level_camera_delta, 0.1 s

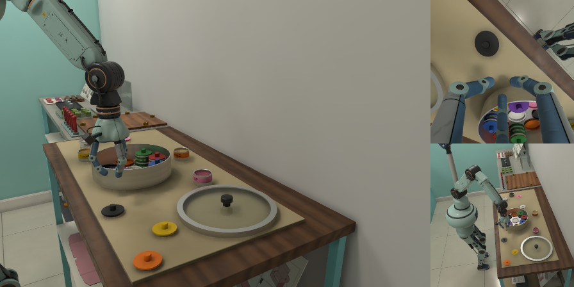R -272 348 853, 1 100 0, -66 0 75, 32, tips 0 -24 146, 21 12 146, -21 12 146. Base. Camera 444, 0 30 95, 100 -1 0

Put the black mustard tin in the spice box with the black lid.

R507515453499504499499t500500500i499500500m500500500 B500500500
